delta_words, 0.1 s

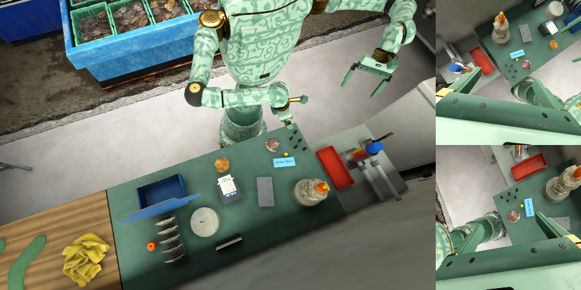R 286 818 441, 44 89 8, 15 1 -99, 110. L 556 719 503, -22 87 -44, -90 0 44, 110. Base. Camera 1225, -3 94 35, 100 3 0

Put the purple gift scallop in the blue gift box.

R down 22 tipaway 0 L down 22 B500500500
